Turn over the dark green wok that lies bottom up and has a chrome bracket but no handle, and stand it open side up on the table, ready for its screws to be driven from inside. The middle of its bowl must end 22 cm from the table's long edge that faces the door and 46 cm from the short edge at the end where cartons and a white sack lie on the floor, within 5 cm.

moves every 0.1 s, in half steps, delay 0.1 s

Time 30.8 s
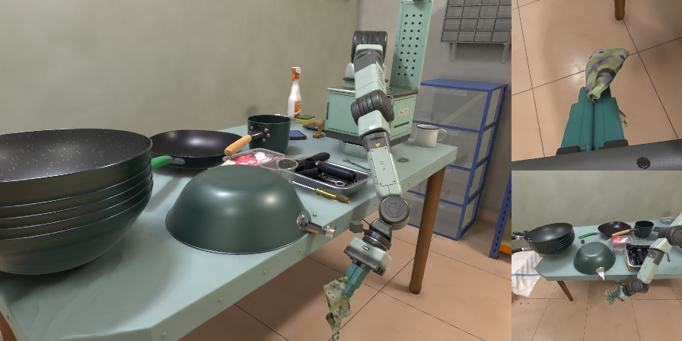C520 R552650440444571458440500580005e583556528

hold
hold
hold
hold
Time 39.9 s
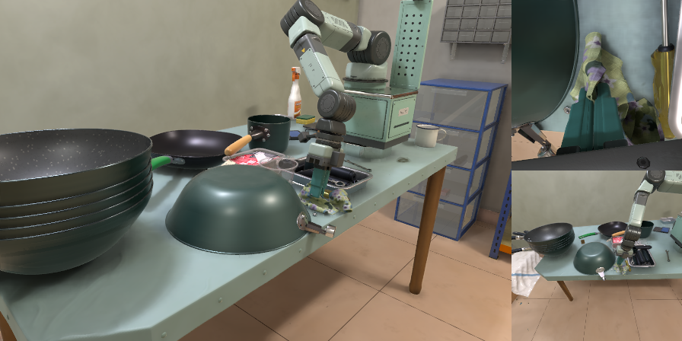C520 R538602476482596480564527572005e531494549

R500500500
hold
hold
hold
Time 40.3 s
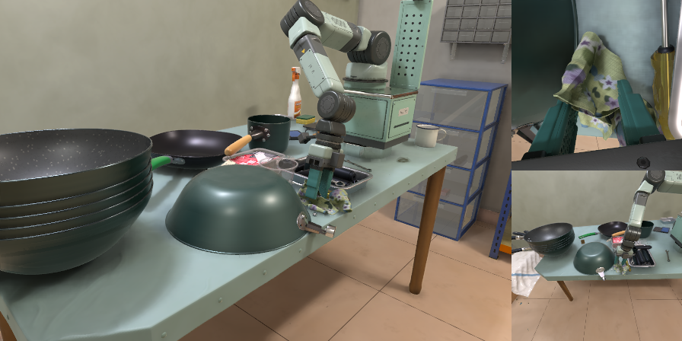C520 R538603476482596479564527572042e531495548

hold
R500484500
R500464500
R499438497500500500503
R500422496e499452520
R503410486499494502500e501450521
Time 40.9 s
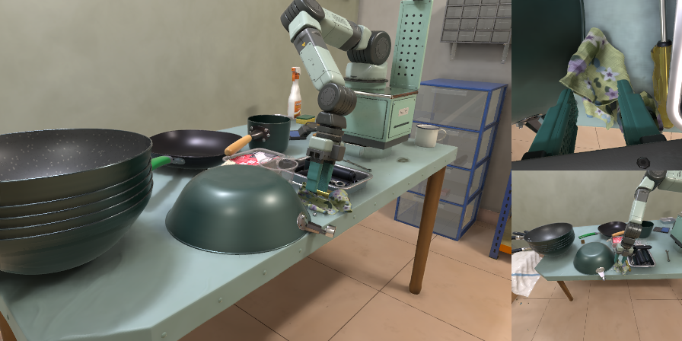C520 R537596476482596479564527572042e531490550

R506414474496488503500e506458514
R511438445490476506500e511480496
R515470423487464509500e512510479
R518504409484462510500
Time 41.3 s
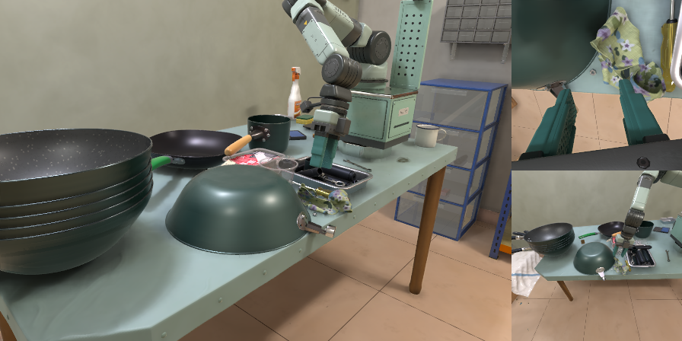C520 R538580470482595475557531576045e532482552

R515528409486466511500
R513550415489474508500
R509560422492480507500
R505564436494488504500
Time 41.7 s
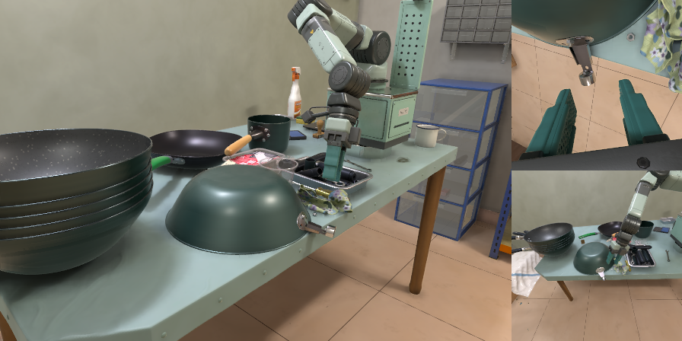C520 R542584452483591462535541584045e536491544

R500564449
R497556465
R497540479499500502500e512546484
R498520490
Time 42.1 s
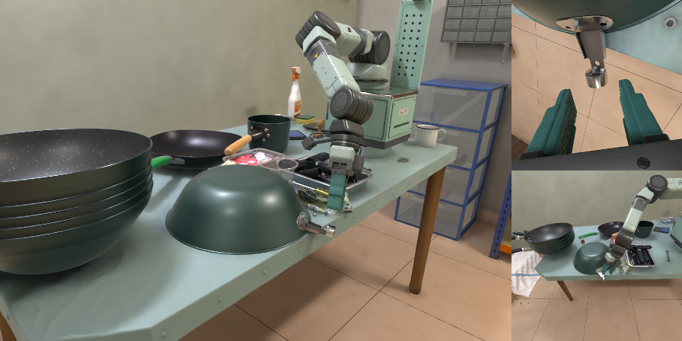C520 R542596441484590459530544585045e541505536

hold
hold
hold
hold
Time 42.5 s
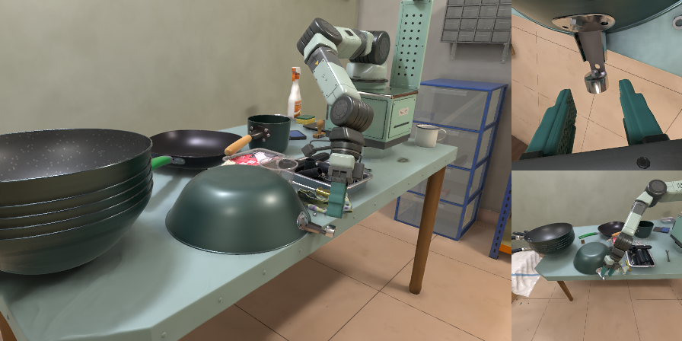C520 R542599440483590459530544585045e542508535

hold
hold
hold
hold
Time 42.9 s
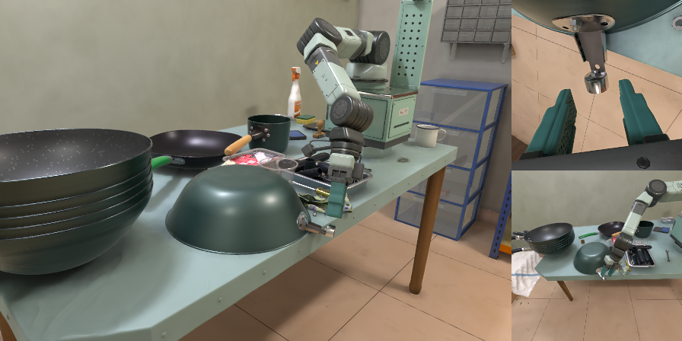C520 R542599440483590459530544585045e542508535

hold
R499506497
R496514494
R494528490501502503500
R492536485502504505500
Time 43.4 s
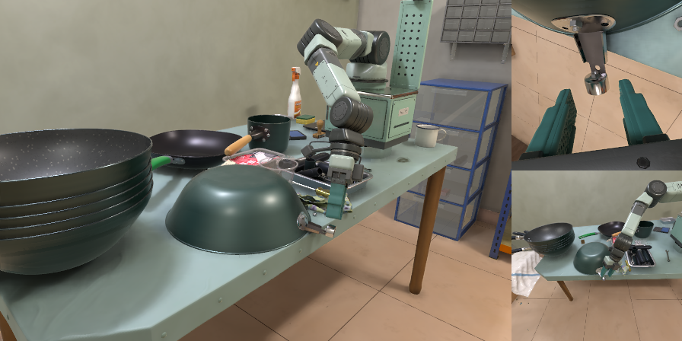C520 R542600439483590459530544585045e542509535

R493536483
R491532487
R494522490499500502500
R496514494
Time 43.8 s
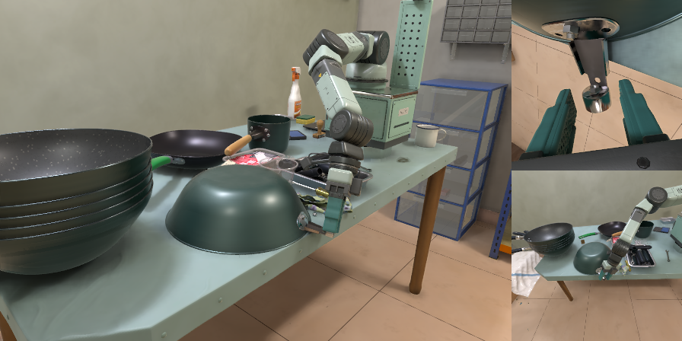C520 R540607436480590460530544584045e547516532

hold
hold
R501500498
R501500498500500500460
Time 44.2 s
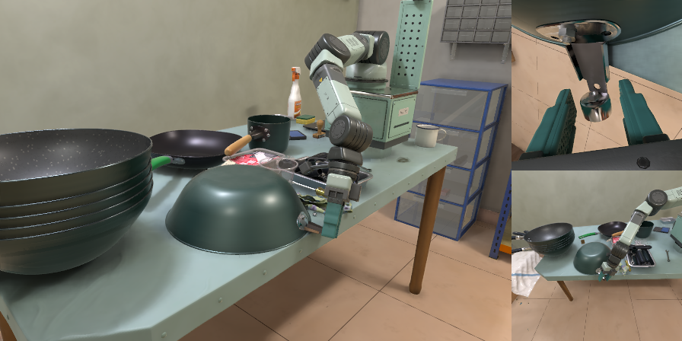C520 R539609435480589460530545584045e548518531

R500500500500500500460
R500498500500500500460
hold
R500500500500500500470
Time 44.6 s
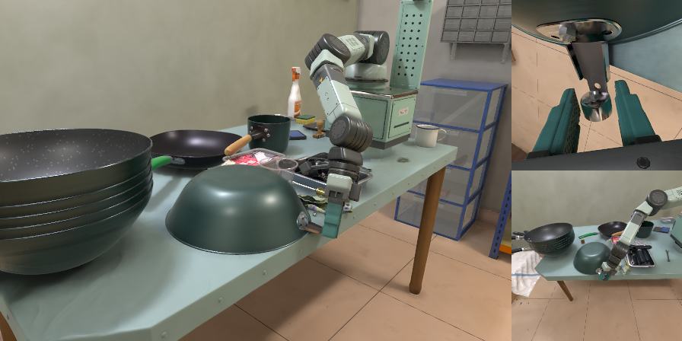C520 R539609435480589460530545584030e548518531

hold
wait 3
R500486496499502497500
R499470488497504496500
R498444477495510493500
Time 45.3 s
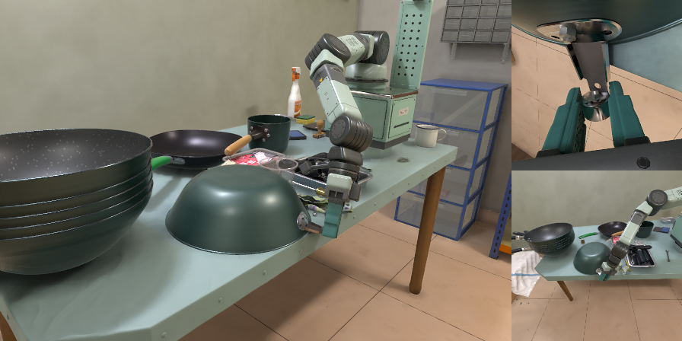C520 R539608435480589460530545584026e548518531

R497424470491512491500
R494402466489516490500e497464501
R495392464489518490500
R495386464488518488500
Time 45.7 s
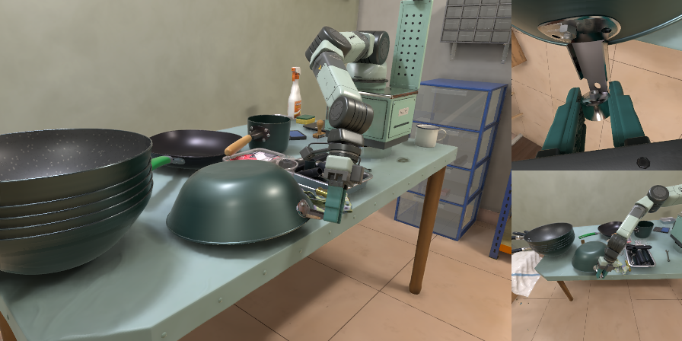C520 R539595430482589457540546579026e548513531

R494388466488518488500
R493388470488518488500
R492390471488518488500
R490390475488518488500
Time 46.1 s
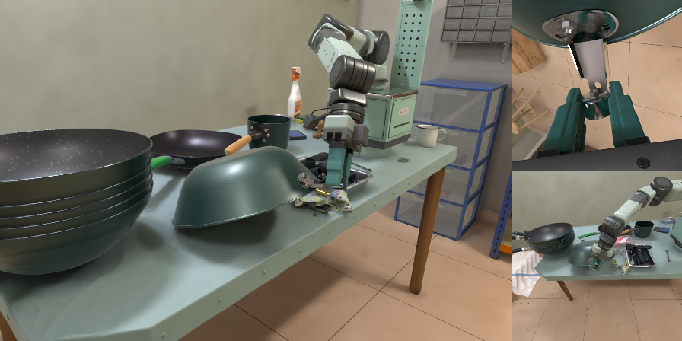C520 R538572423485587453555547569026e549504531

R486390478488520488500
R483392481488522488500e512470497
R478396487486524487500
R475398492487526485500
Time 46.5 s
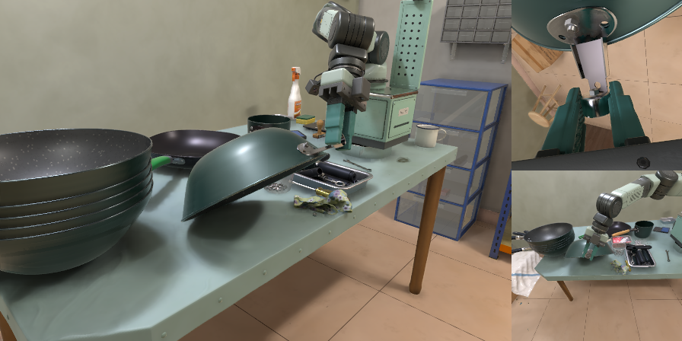C520 R535550419487584448569546556027e552497530

R467402499486528487500
R463414507488528488500
R453420515488530488500
R441432525492532489500
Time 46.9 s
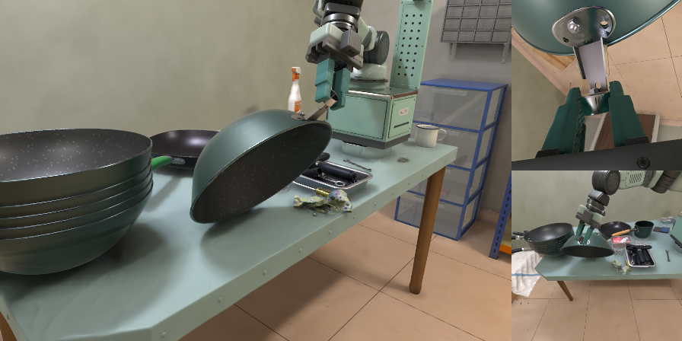C520 R529531418485581443583542537027e552490532

R432444534494534490500
R432458540495534491500
R429464545498534490500
R433470547500534491500
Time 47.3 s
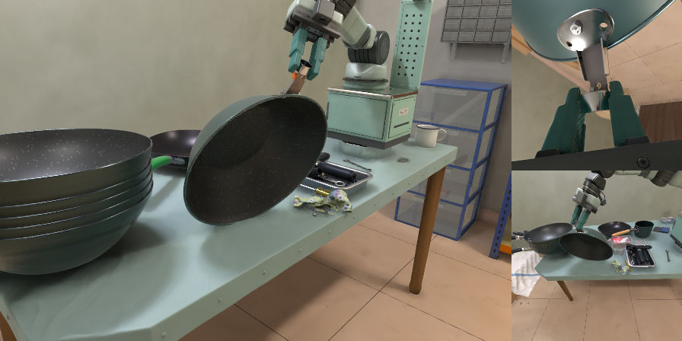C520 R516519424479579443593535514027e549484536

R435474551503536490500e485490517
R442478552503536490500
R446482552503536488500
R454486553503536488500
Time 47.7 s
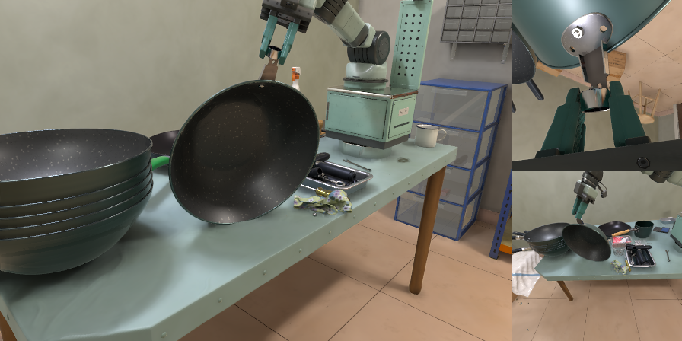C520 R503514434472581449596527490027e545481540

R459488553503536488500
R465492554504536487500
R470494552506534487500
R476494553507536486500
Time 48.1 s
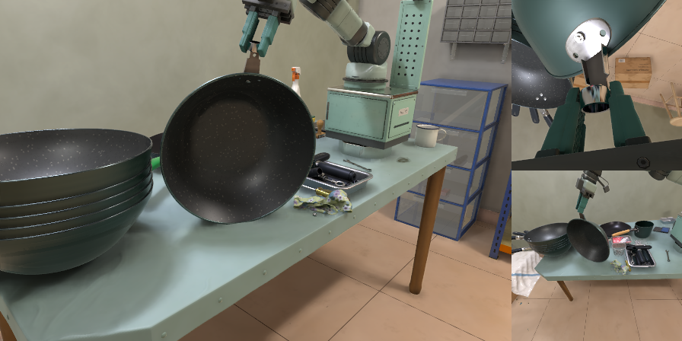C520 R494512445468585458592518466027e543478544

R481496553505536485500
R489496550505536485500
R493498550506536483500
R500498545508534484500
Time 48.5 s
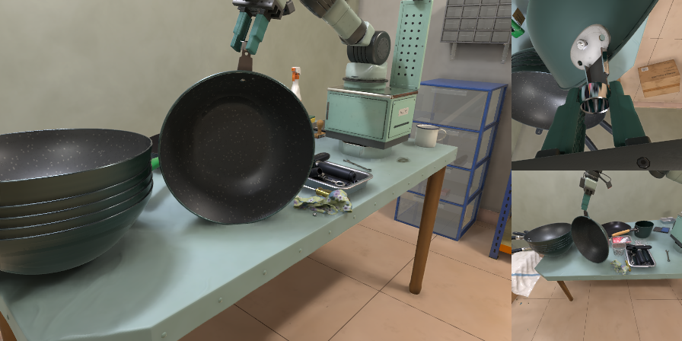C520 R490513455469590469582509444027e541476546

R502496541507530486500
R504496533506524487500
R506496525504518491500
R505498512503510495500
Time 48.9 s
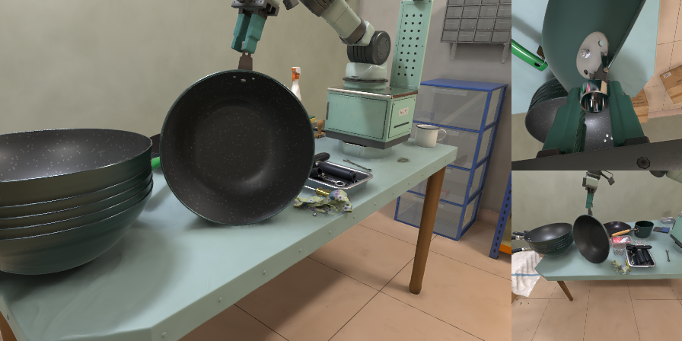C520 R490513463474594479569503428026e540475547

R502494505
hold
hold
hold
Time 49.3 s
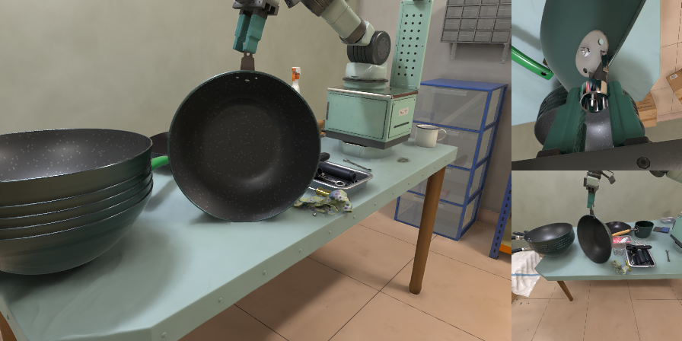C520 R491513465476595481566502425026e540475548

R498494504501504498500
R497494505501508498500
R496490509499514497500
R492488512499518497500
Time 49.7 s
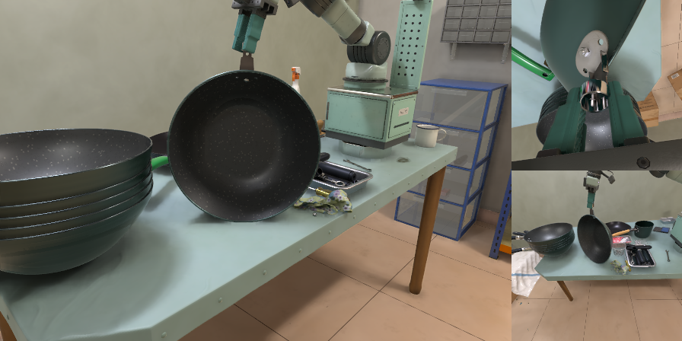C520 R490513465476595481564501423026e540476547

R489488514497522496500
R486494515499526497500
R485494517496528498500
R487496518496528498500
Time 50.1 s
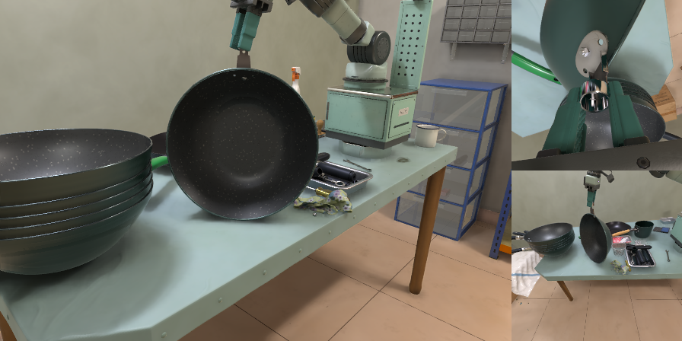C520 R488512468476595483551498414026e541476547

R483496521496530500500
R486496520498530499500
R486496520498530499500
R488496516497528501500e491500509
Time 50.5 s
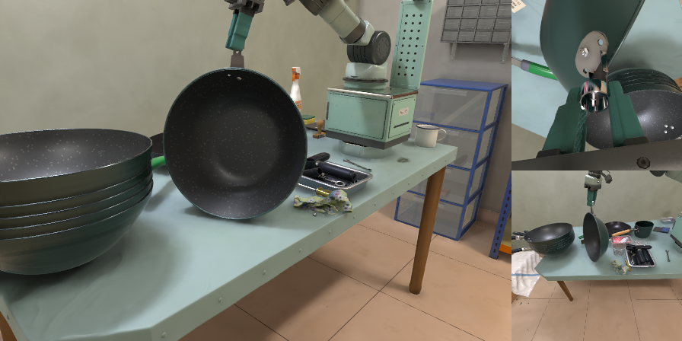C520 R484512471473595486532495405026e539474549

R487496518497528501500e490500511
R488496516497530501500e496500505
R488496516498530499500e504500497
R489496514497528501500
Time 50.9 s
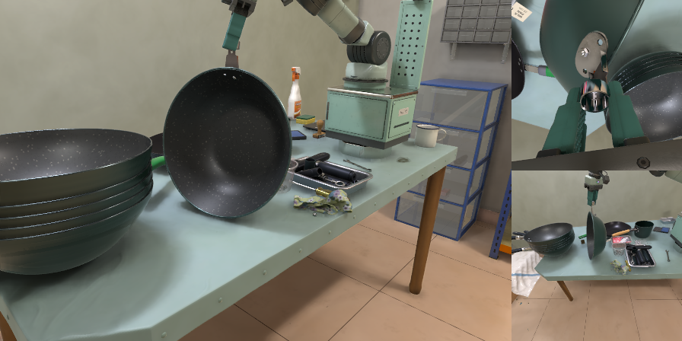C520 R482513475469595490511493401026e538475550

R489496514499528502500
R489496514499530502500
R492498512499530502500
R495498511497530501500
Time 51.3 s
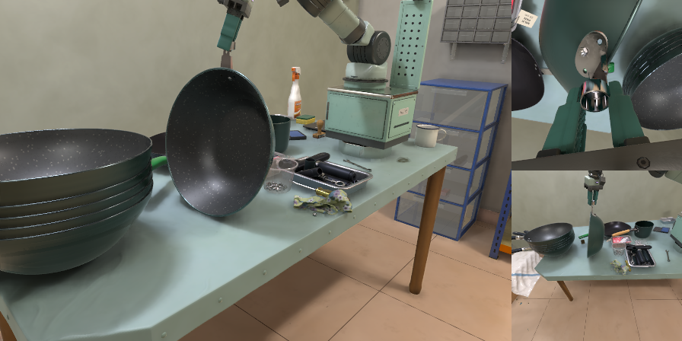C520 R479513477467594496490492401026e539476548

R493500510496532503500
R495504506494530504500
R503508504494532504500
R513508502492532503500
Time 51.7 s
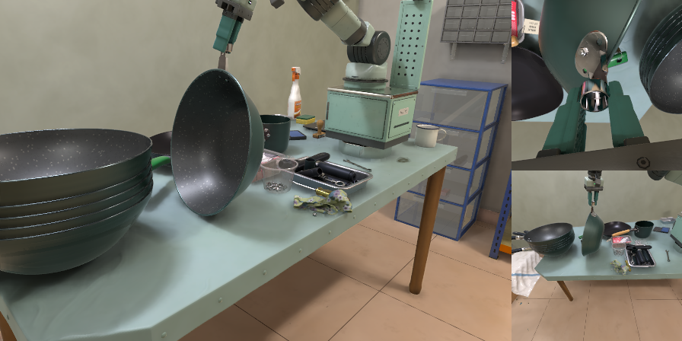C520 R477514479465594501469489406026e540478546

R525508494491532505500
R532508489492534507500
R540510482494534508500
R547512476496534509500
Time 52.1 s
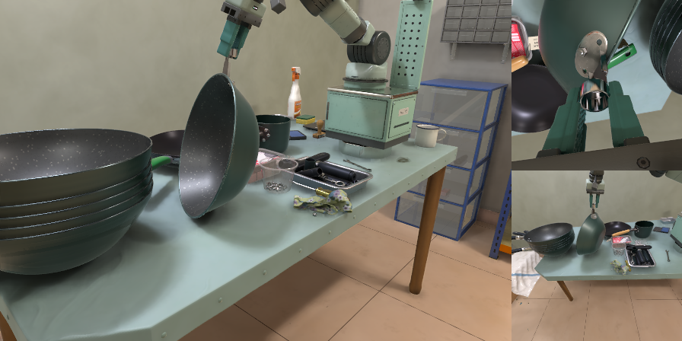C520 R481517478462592504448483417026e541475548

R549514473497532512500
R555522469499528515500
R557526465500524518500
R558530464502522519500
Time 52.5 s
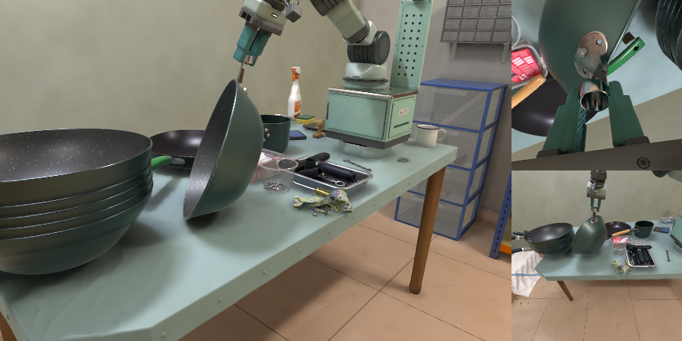C520 R491520473456589512432475431026e547475542

R565532463504518520500e545534453
R566534465505516522500
R565532472505512522500
R566536474506508525500
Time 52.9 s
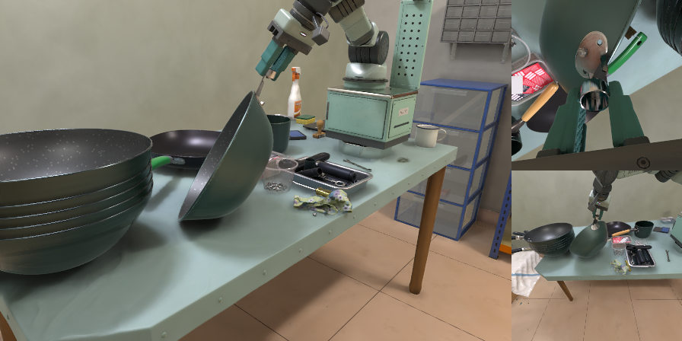C520 R504526466445581520427466441026e556480533

R566538479506504525500
R566544483506504525500
R561546490503502526500
R554544495502500523500
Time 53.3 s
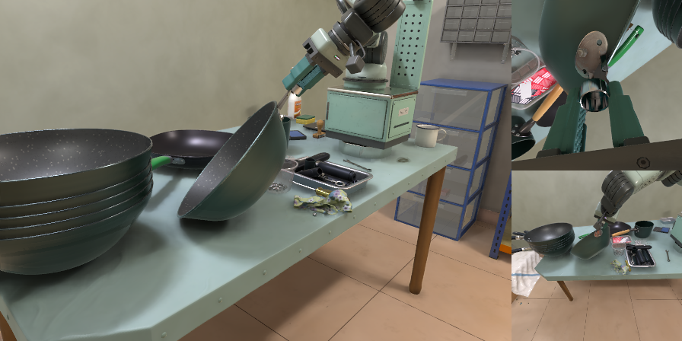C520 R518533461432569525432454443026e566484527

R544536497502500519500
R531522500501500512500
R517514502
hold
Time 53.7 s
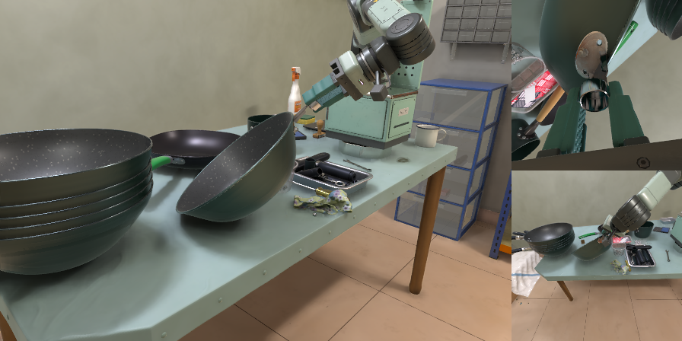C520 R527541460423558526439445442026e572486524

hold
R506506501502500501500
R516514503502500505500
R529524505501498512500e510510494
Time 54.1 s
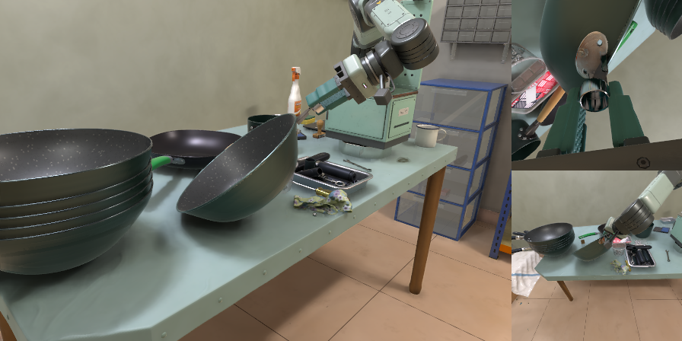C520 R529542460422557525441444442026e573486524

R532530507499498515500
R526528506500498513500
R513520504500498509500
R508522506504498506500e536502491
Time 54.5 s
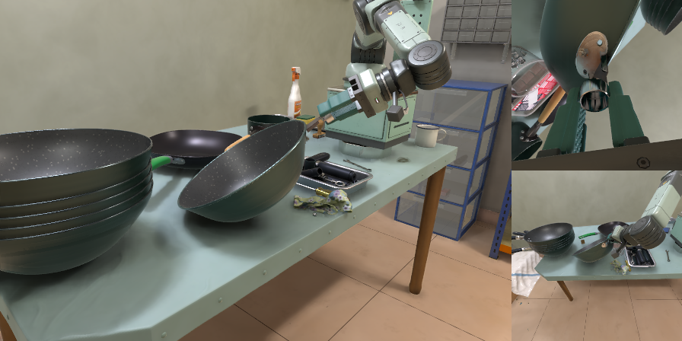C520 R535547461416549524448438441026e576488523

R508524506504500506500e573494487
R507514504499500506500e590490488
R504504502e571496492
R504504500497500505500e547504494
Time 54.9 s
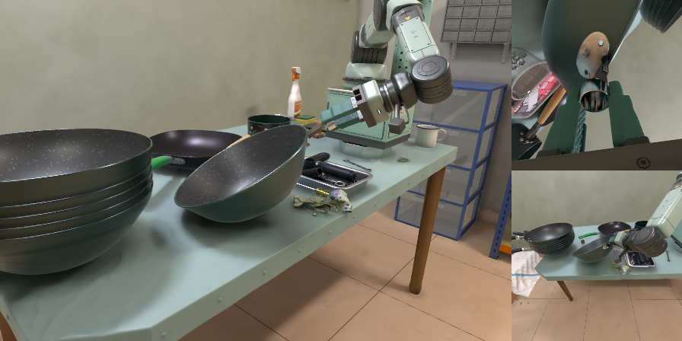C520 R536551462414544523451436441026e588487521

R505520504499500511500e555522491
R501534507500498518500e579542488
R496542509500496522500e590562488
R491548509499496524500e588582492
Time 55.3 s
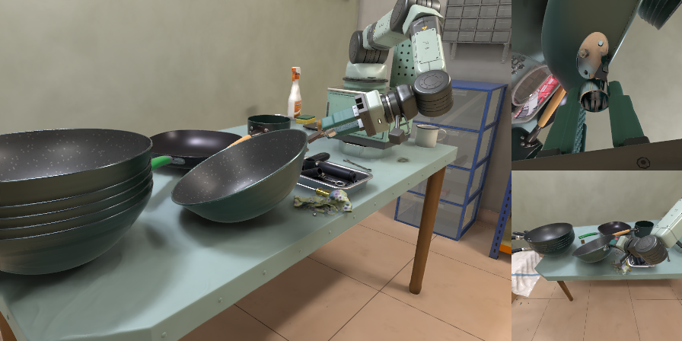C520 R537556463410537523457432441026e600491519

R486550511498496526500e578600496
R481552511500496527500e562612501
R480554510500496527500e546620507
R480554510500496527500e530622512
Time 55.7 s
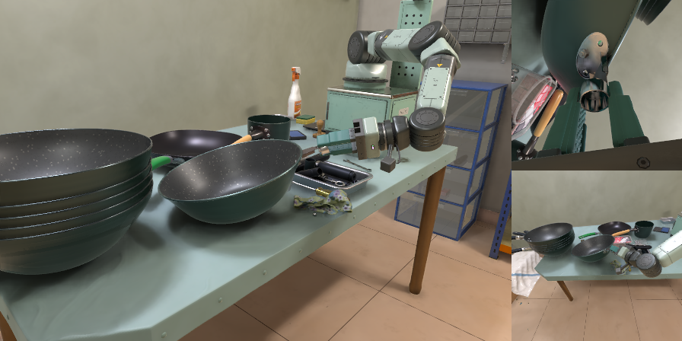C520 R534567465404521520471425441026e616510518

R480552508499496524500e514618518
R480546508500496522500e499604520
R483542507501496521500e490594520
R488536507501496516500e489576519
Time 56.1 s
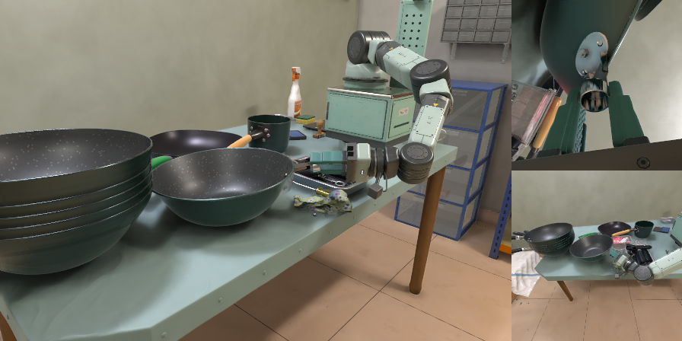C520 R531577467402505518485421441026e619533521

R493530505501498512500e485562517
R497522505500498509500e487544514
R498514504e491528509
R499506502501500503500
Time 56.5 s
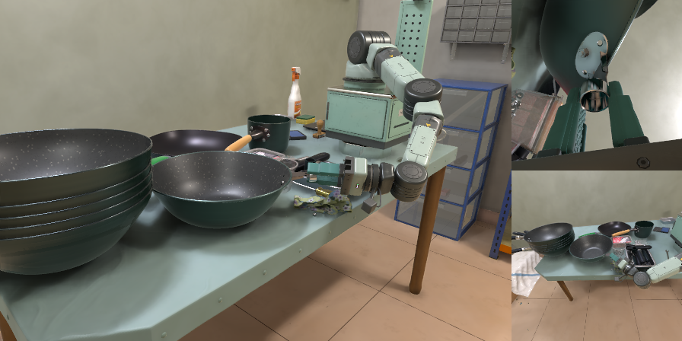C520 R530583468401497516493420441026e617547525

hold
hold
R500500500
hold
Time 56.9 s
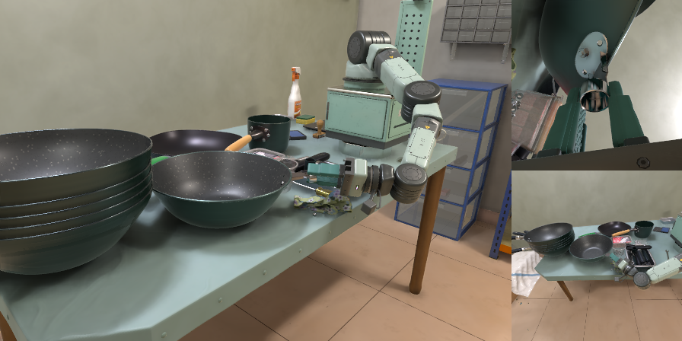C520 R530583468401496516493420441026e616548525

hold
hold
hold
R500502500500500500518
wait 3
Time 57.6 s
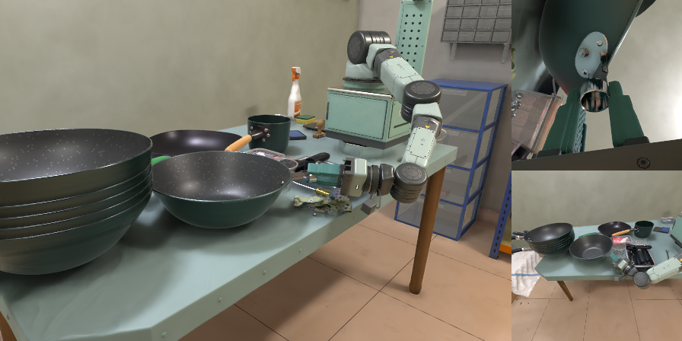C520 R530583468401497516493420441029e616548525

hold
hold
R504500500
R514502498
R529504494503500499500
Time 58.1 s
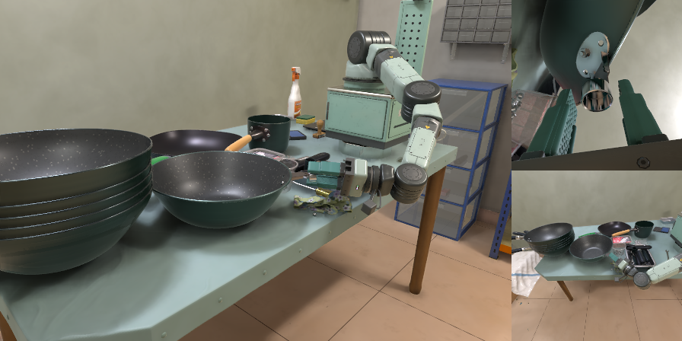C520 R530583468401497516493420441044e616548525

R544504492510500498500
R549502491530500493500
R541500493567502481500
R529498496595500470500
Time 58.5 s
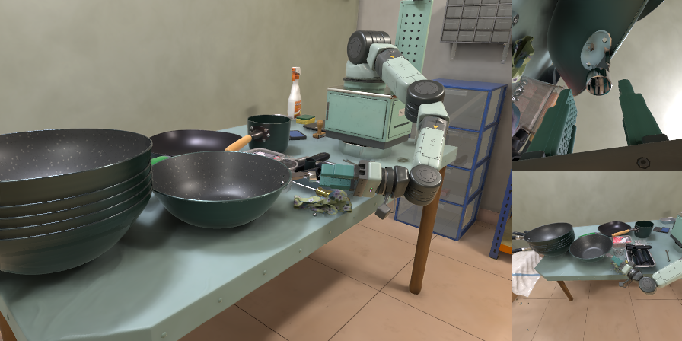C520 R539584466401498516490429430044e619548526

R524496496606498460500
R524496496604494455500
R524496496602488450500
R523498498598482445500
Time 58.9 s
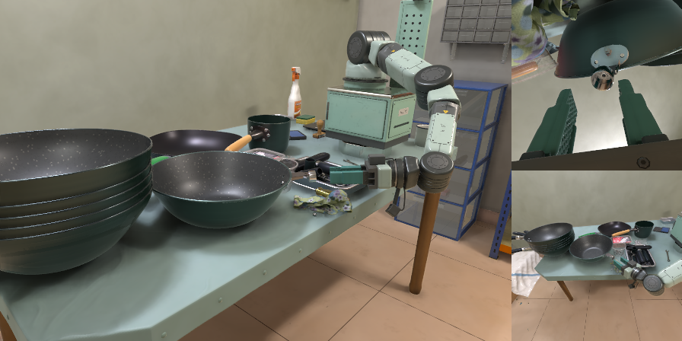C520 R544583465402513517483498402044e624537523

R521498497596476440500
R519500498592470438500
R517502502587462440500
R514502503583454438500
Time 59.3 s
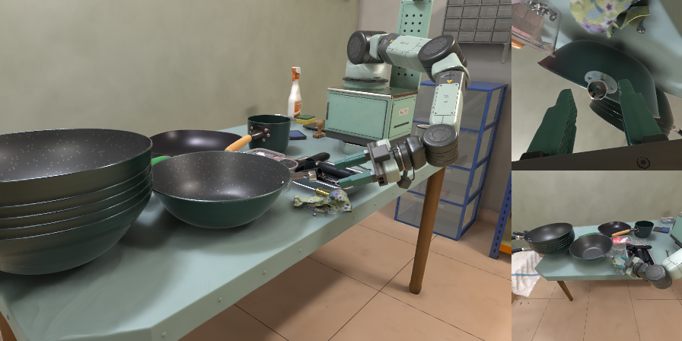C520 R548583465411542518513561422044e624518520

R513504502579448438500
R507504504577440437500
R505508507571434441500
R502510510567428444521
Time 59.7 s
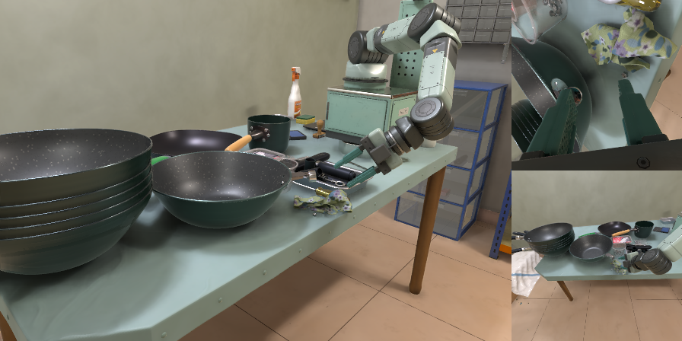C520 R550584466428567517564574478044e614498519

R499514511564420447500
R497514512561416452500
R494516513558412459500
R490516515555408465500
